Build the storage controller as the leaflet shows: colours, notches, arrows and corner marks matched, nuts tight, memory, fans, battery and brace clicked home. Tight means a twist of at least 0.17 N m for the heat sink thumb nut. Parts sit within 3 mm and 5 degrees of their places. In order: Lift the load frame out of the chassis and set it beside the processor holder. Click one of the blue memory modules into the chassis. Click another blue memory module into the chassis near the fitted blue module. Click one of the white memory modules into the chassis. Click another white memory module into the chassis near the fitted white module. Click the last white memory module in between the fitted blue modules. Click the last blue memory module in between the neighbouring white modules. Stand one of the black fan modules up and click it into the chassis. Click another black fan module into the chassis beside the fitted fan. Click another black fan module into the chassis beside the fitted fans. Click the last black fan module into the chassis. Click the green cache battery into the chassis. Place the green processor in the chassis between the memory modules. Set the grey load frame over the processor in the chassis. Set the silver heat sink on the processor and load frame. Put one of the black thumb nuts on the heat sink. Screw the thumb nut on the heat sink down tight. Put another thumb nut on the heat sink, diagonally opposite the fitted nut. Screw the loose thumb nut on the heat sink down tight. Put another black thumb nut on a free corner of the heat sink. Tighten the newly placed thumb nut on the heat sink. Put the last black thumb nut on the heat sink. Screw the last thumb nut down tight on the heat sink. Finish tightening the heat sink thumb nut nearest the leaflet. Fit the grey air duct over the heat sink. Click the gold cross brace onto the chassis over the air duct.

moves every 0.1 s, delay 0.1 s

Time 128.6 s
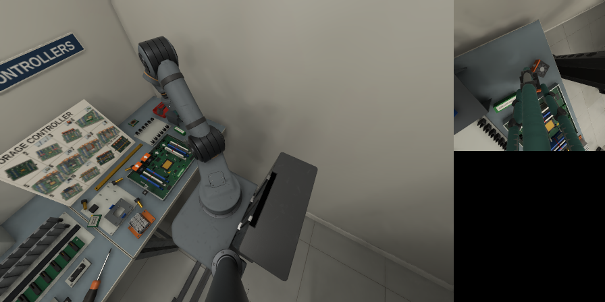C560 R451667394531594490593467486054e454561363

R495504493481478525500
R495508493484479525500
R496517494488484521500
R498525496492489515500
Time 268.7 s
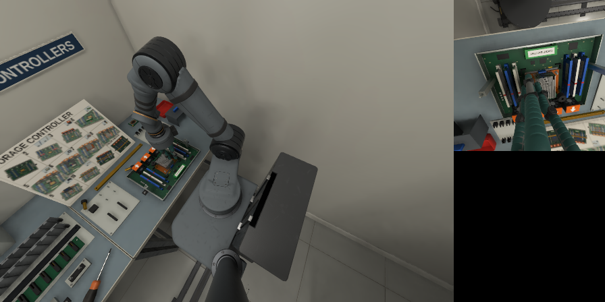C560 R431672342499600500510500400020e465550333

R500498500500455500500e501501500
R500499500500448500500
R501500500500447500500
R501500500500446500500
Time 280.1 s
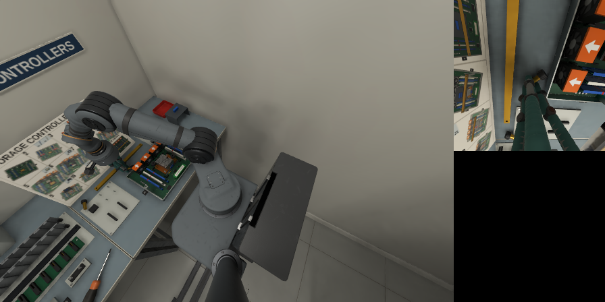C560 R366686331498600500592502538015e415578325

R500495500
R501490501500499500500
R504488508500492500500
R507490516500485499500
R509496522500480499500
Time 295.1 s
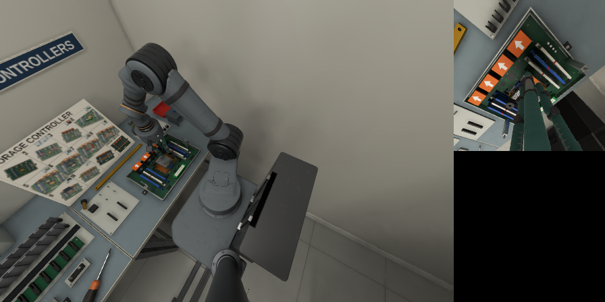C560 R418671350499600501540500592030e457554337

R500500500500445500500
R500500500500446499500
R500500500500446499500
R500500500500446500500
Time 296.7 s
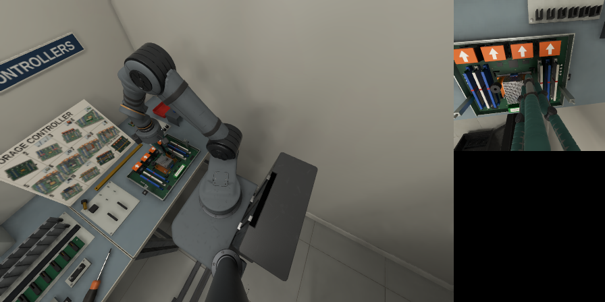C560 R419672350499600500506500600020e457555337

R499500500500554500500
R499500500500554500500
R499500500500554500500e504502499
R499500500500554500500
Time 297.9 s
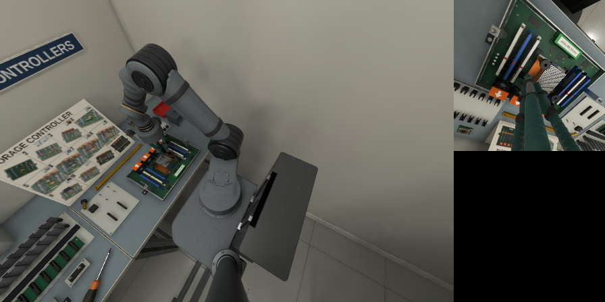C560 R419671350499600500557501418020e458555337

R499499501500551500500
R499499501500531500500
R499499501500510500500
hold
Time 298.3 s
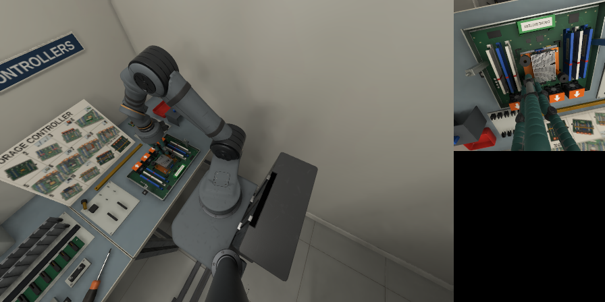C560 R419672350499600500501500400020e458556337

R499499501500500500500
hold
R499499501500496500510
R499499501500476500509
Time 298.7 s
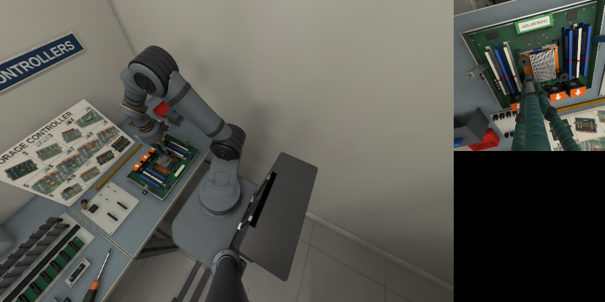C560 R419672350499600500503500400022e458556337

R499500501500456500500
R500500500500447500500
R501500500500446500500
R501500500500446500500
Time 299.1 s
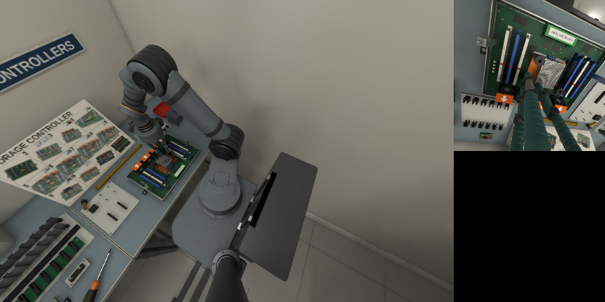C560 R418671350499600500569501428029e457555337

R500500500500445500500
R500500500500446500500
R500500500500446500500e501502500
R500500500500445500500
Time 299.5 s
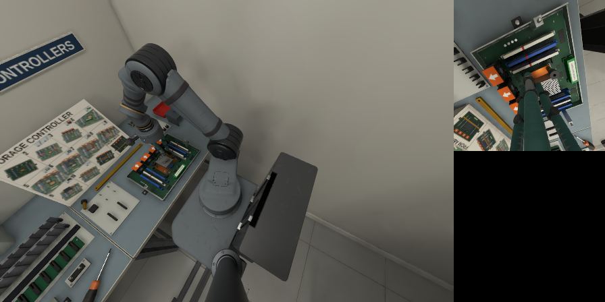C560 R419671350499600500600501492029e457555337

R501500500500446500500
R500500500500446500500
R500500499500446500500
R500500500500446500500
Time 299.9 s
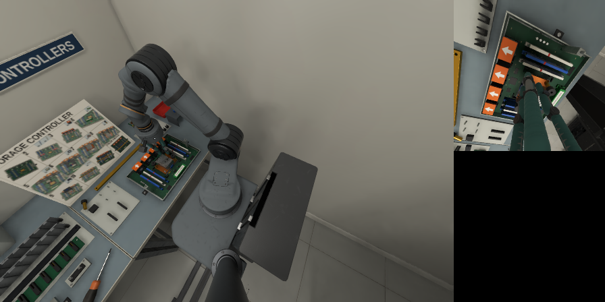C560 R419672350499600501573500568029e457555336

R500500500500446500500
R500500500500446500500
R500500500500446500500
R500500500500446500500e502501500
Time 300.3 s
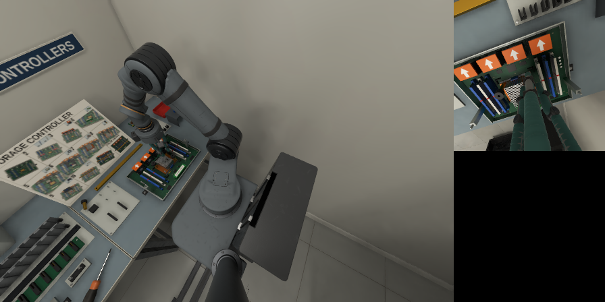C560 R419672350499600500488499599029e457554337

R500500500500446499500
R500500500500446499500
R499500500500446500500
R500500500500446500500
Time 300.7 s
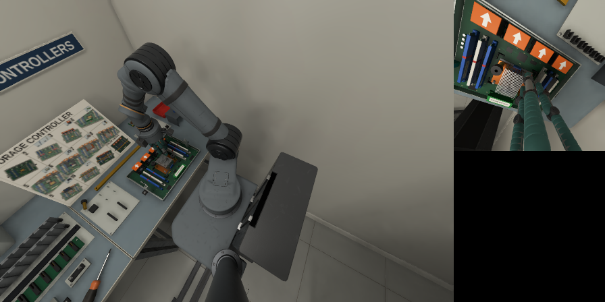C560 R418671350499600500426499567029e457554337

R501500500500453500483
R500500500500491500500
R499500500500533500500
R500500500500551500500e503502500
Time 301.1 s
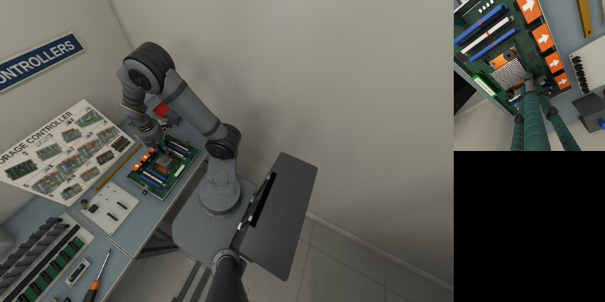C560 R419671350499600500411499546021e456554337

R499500501500555500500
R499500501500556500500
R499500501500555500500
R499500501500554500500
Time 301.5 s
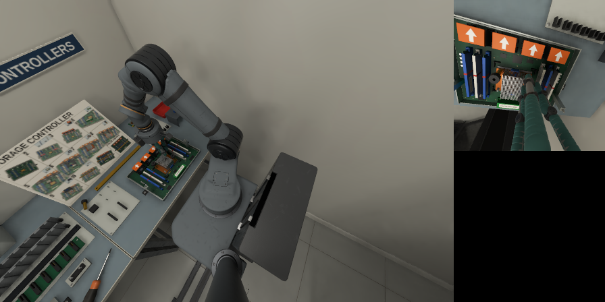C560 R419672350500600500475500597020e457555337

R499500501500554500500
R499500501501554500500e502502499
R499500501501554500500
R499500501500554501500
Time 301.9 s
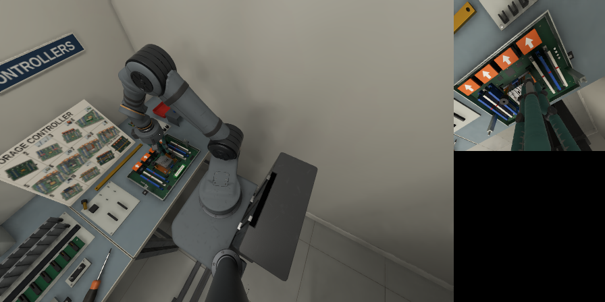C560 R419672350500600500545500589020e457555337

R499500501500554501500
R499500501500554500500
R499499501500554500500
R499499501501554500500
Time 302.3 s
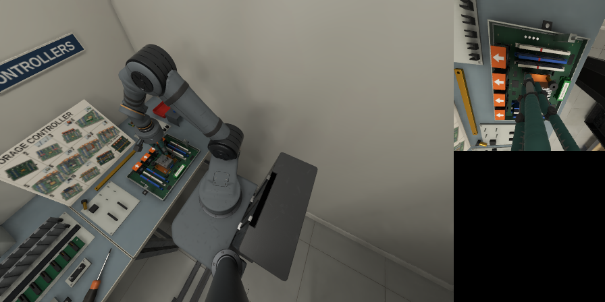C560 R419672350499600500598501518020e457555337

R499499501501555500500e502503499
R499499501500554500500
R499499501500555500500
R499499501501555500500
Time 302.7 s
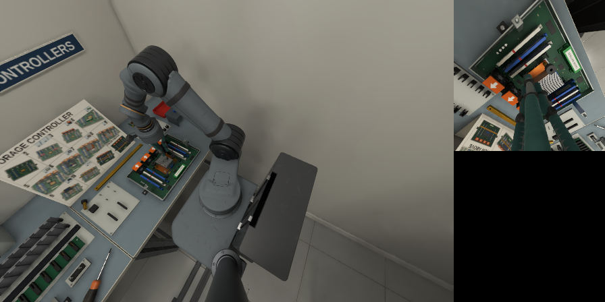C560 R418672350499600500585500448020e457556337

R500499501501554500500
R500499501500554500500
R500499501500551500500
R500499501501531500500
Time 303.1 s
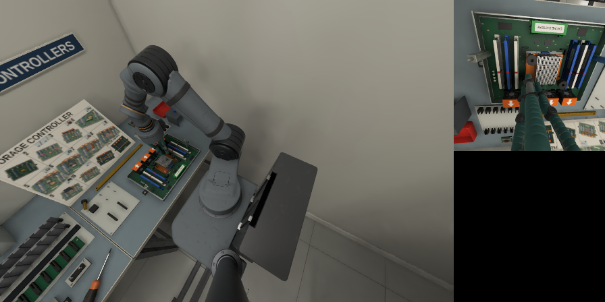C560 R419672350499600500510500401020e458556337

hold
hold
hold
R499499501500477500510e502503500
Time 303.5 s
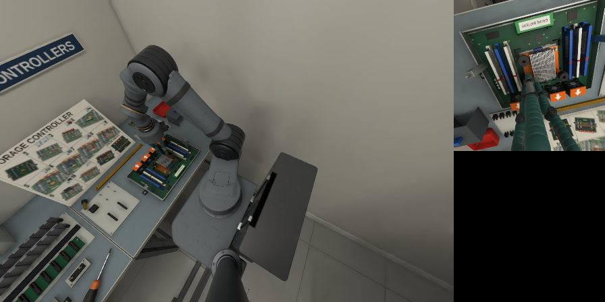C560 R419672350499600500501500400020e458556337

R500499501500454500509
R500499501500445500500
R500501500500445500500
R499501499500446500500
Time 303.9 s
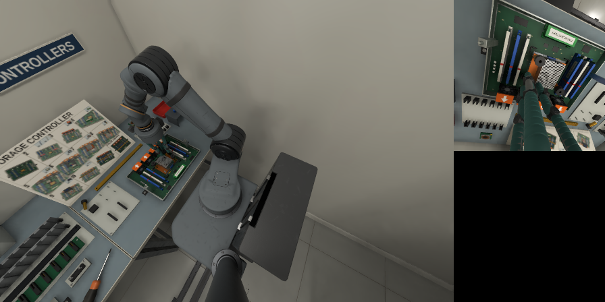C560 R418672350499600500561500421029e458556337

R500500499500445500500
R501500500500445500500
R500500500500446500500
R500500500500447500500
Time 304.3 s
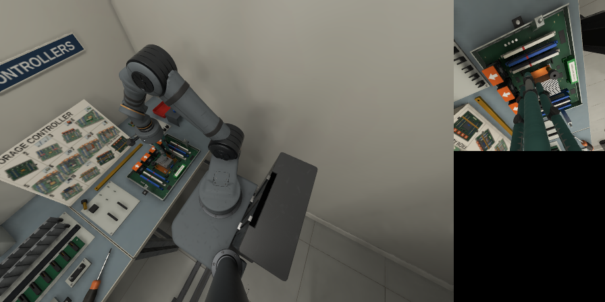C560 R418672350499600500600501493029e457555337

R500500500500445500500
R501500500500446500500e501502500
R500500500500446500500
R500500500500446500500
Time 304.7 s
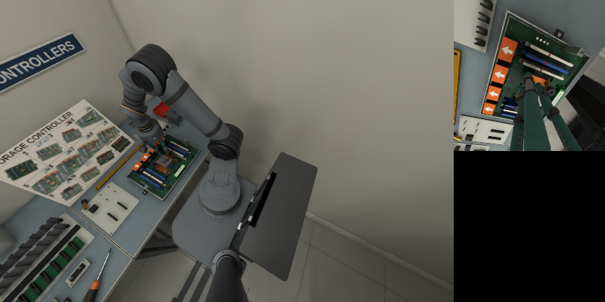C560 R418672350499600501565500576029e457555337

R500500500500447500500
R500500500500446500500
R500500500500445500500
R500500500500446500500
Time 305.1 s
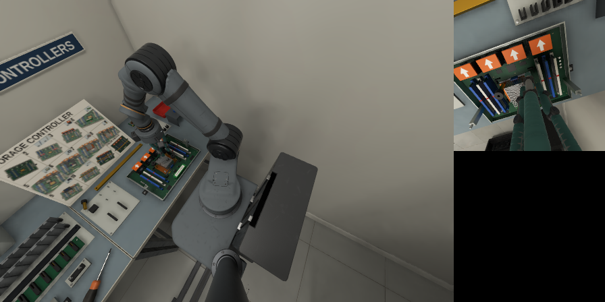C560 R418672350499600500499499600029e457554337

R500500500500446500500
R500500500500446500500
R500500500500445500500e502502500
R500500500500446500500
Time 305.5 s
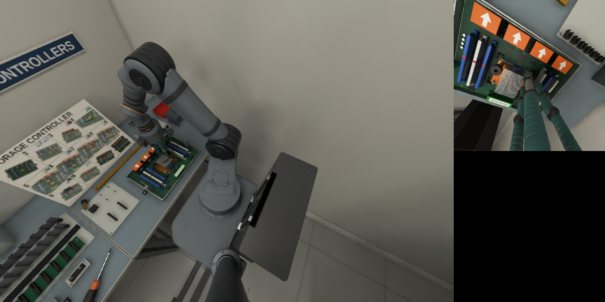C560 R419672350499600500425499566029e457554337

R501500500500453500483
R499500500500492500500
R499500500500533499500
R500500500501551500500
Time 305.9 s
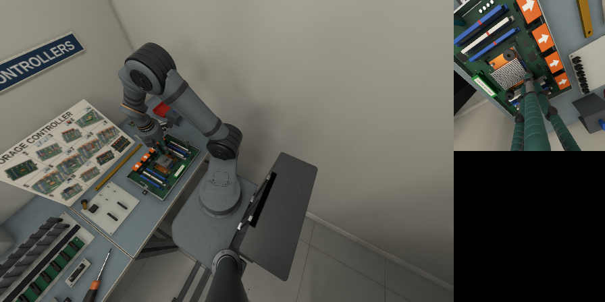C560 R419672350500600500411500546021e456554337

R500500501501554500500
R500500501500555500500
R499499501499555500500e504502501
R499499500500554500500
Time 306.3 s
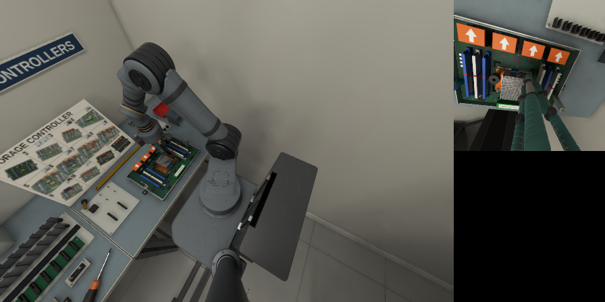C560 R419672350500600500464499593020e456554337

R499499500500555500500
R499499500500554500500
R499499500500554500500
R499499500500555500500
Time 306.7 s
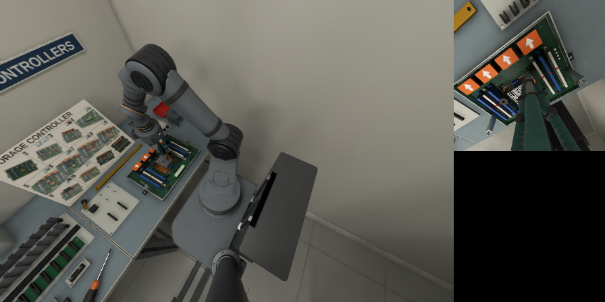C560 R419672350500600500544500590020e457555337

R499499500500555500500
R499499500500554500500e502502500
R499499500500554500500
R499499500501554500500
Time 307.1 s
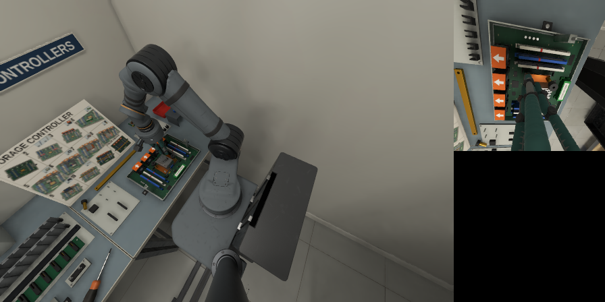C560 R419672350499600500598501517020e457555337

R499499500501554500500
R499499501500554500500
R499499501500554500500
R499499501500554500500e503503500
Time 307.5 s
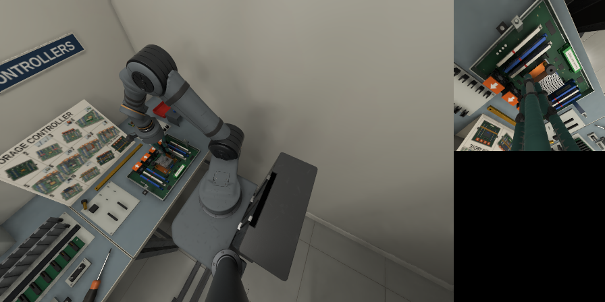C560 R419672350499600500585500447020e457555337

R499499501500554500500
R499499501501554500500
R499499501501550500500
R499499501500531500500
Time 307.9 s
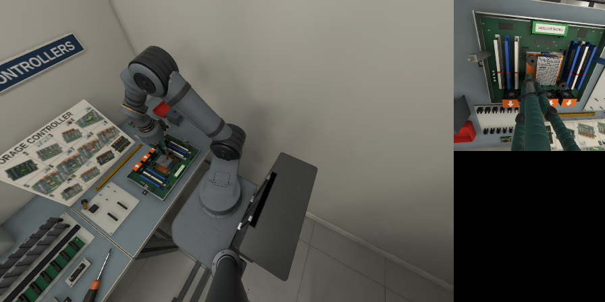C560 R419672350499600500520500402020e458556337

R499499501500511500500
hold
hold
R499499501500476500510
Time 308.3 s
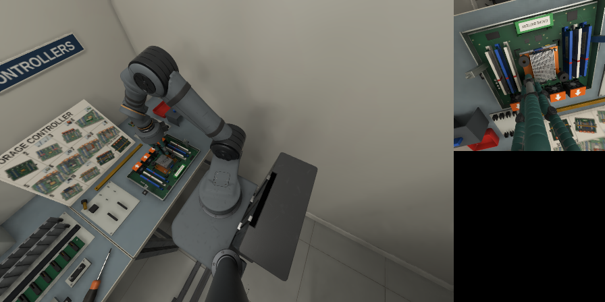C560 R419672350499600500501500400020e458556337

R499499501500453500509
R499499501500445500500
R500500500500445500500
R501500500500446500500
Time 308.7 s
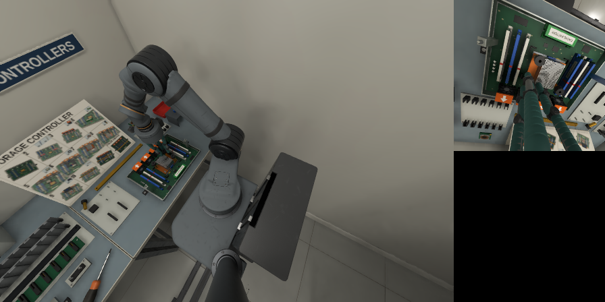C560 R418672350499600500570501428029e457555337

R501500500500445500500e501501500
R500500500500445500500
R500500500500446500500
R500500500500446500500
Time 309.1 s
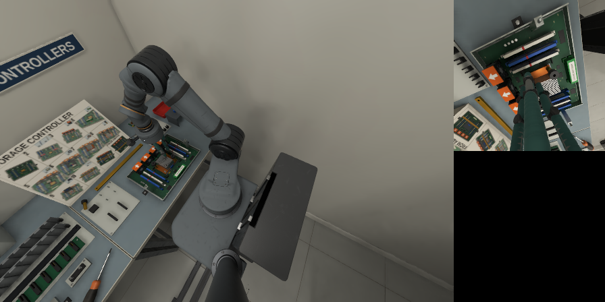C560 R418672350499600501600501504029e457555337

R500500500500446500500
R500500500500446500500
R500500500500445500500
R500500500500446500500e501503500
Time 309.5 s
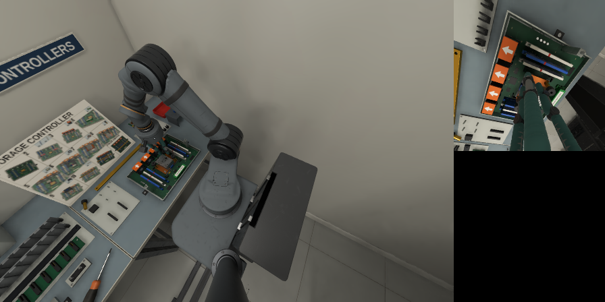C560 R418672350499600501565500576029e457555337

R500500500500446500500
R500500500500446500500
R500500500500445500500
R500500500500446500500
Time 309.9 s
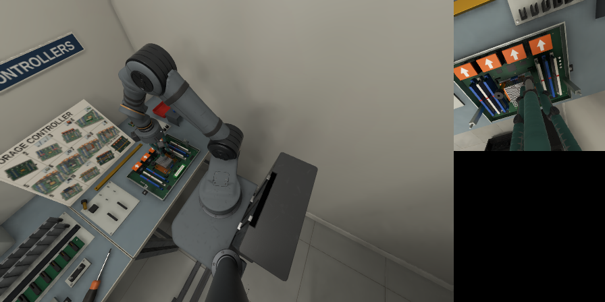C560 R418672350499600500488499599029e457555337

R500500500500446500500
R500500500500446500500
R500500500500446499500
R500500500500445500500
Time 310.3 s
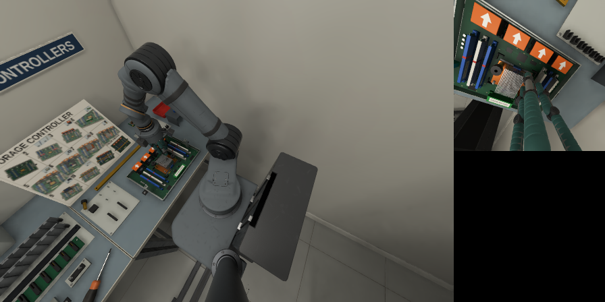C560 R418672350499600500425499566029e457554337

R500500500500453500483
R500500500500492500500
R500500500500533500500e502503500
R499500500501551500500
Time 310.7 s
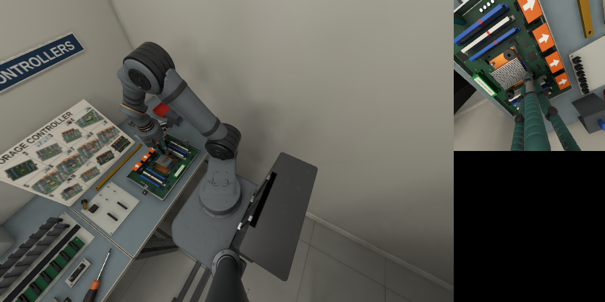C560 R419672350499600500411500546021e457554337

R499500501501554500500
R499500501500555500500
R499500501500555501500
R499500501500555501500
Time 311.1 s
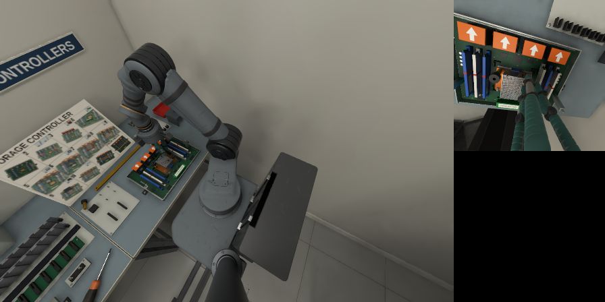C560 R419672350500600500473500596020e456554337

R499500501500555500500e503501500
R499500501500554500500
R499500501500554500500
R499500501500554500500
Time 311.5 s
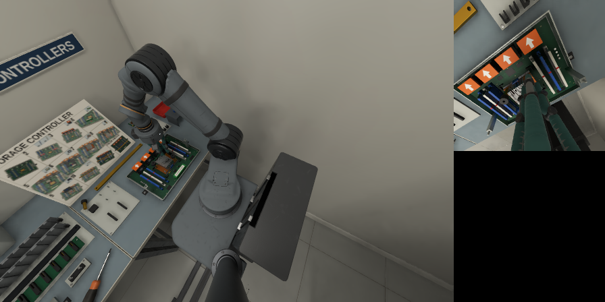C560 R419672350500600500554500584020e457555337

R499500501500554500500
R499500501501555500500
R499499501501554500500e502503499
R500499501500554500500
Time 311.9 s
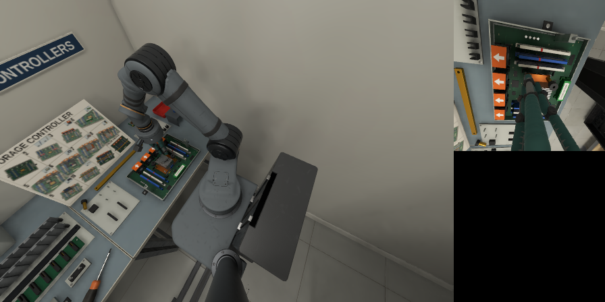C560 R419672350500600500598500518020e457555337

R500499501500555501500
R500499501500555500500
R500499501500554500500
R500499501500553500500
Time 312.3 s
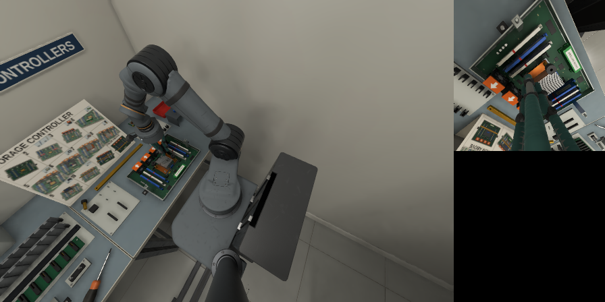C560 R419672350499600500580501440020e458555337

R500499501500554500500
R500499500500554500500e504502499
R499499500500551500500
R499499500500532500500
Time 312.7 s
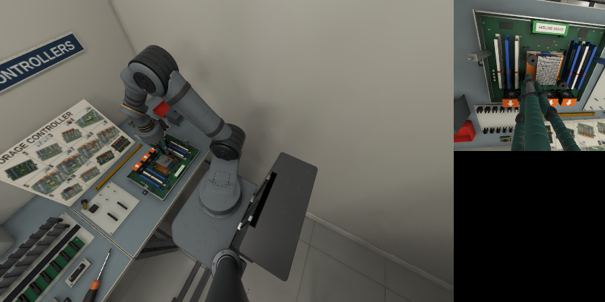C560 R418672350499600500511500401020e458556337

hold
R499499500500501500500
hold
R499499500500496500510
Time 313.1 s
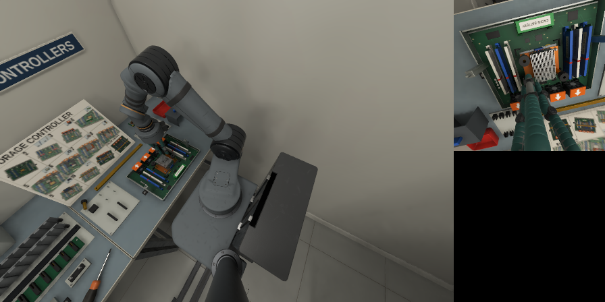C560 R419672350499600500501500400020e458556337

R499499500500477500500
R500499500500456500500
R501500500500446500500
R500501500500446500500
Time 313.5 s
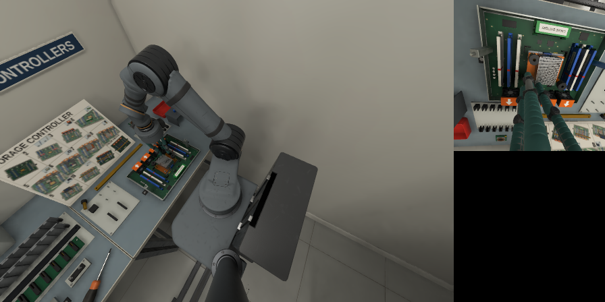C560 R418671350499600500554501416030e458555337

R500501500500446500500
R500500500500447500500
R500500500500446500500
R501500500500445500500
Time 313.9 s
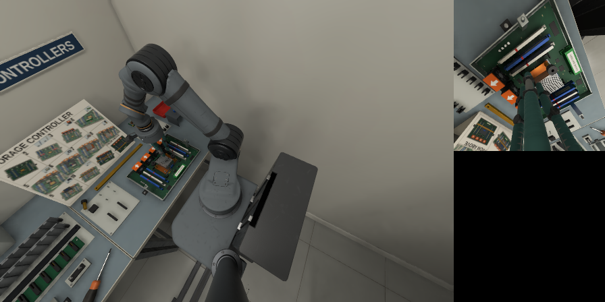C560 R418671350499600500596501472030e457555337

R501500500500446500500e501501500
R500500500500446500500
R500500500500446500500
R500500500500446500500
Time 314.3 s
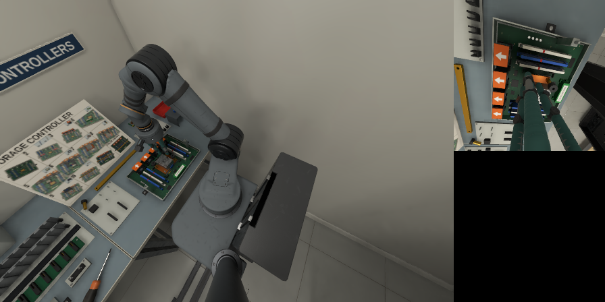C560 R418672350499600500585501552030e457555337

R500500500500446500500
R500500500500446500500
R500500500500446500500
R500500500500446500500
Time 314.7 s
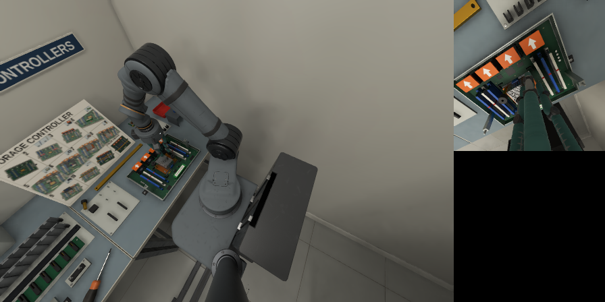C560 R418672350499600500519500598030e456554337

R500500500500446500500e501503500
R500500500500445500500
R500500500500446500500
R499500500500447500500
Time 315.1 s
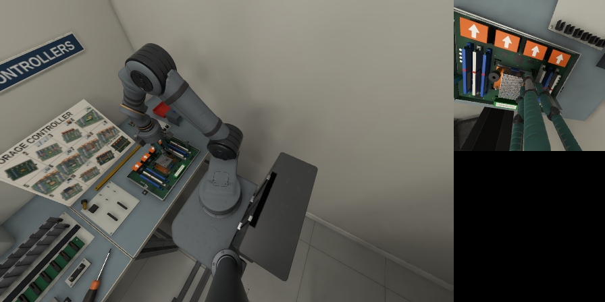C560 R418672350499600500433499574030e456555337

R499500500500446500500
R500500500500454500482
R501500500500491500500
R501500500500532500500
